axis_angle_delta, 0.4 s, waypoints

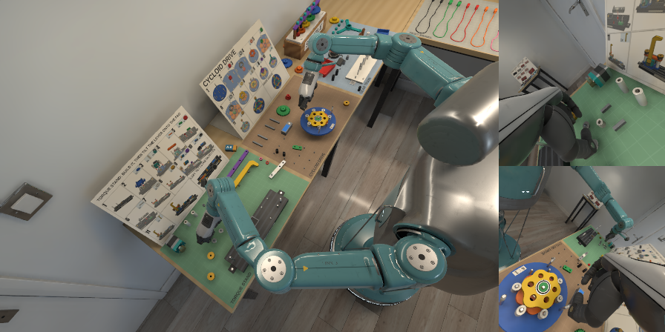R 565 -178 126, 0 0 -100, -6 100 0, 10, tips 18 29 106, 17 65 108, 6 43 74. L 612 415 41, 0 0 -100, 0 -100 0, 14, tips 17 -26 107, 17 -67 107, 7 -44 74. Base. Camera 286 461 916, 36 -33 -87, -82 -55 -13

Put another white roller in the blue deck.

right position: 0.0 0.0 0.0; thumb: 0.0 0.0 0.0; index: 0.0 0.0 0.0; middle: 0.0 0.0 0.0
left position: 1.7 0.1 -3.4; rotation: -0.22 0.97 -0.08 0.2; gripper: 1.4; thumb: 0.0 0.0 0.0; middle: 0.0 0.0 0.0
base: 0.0 0.0 0.0
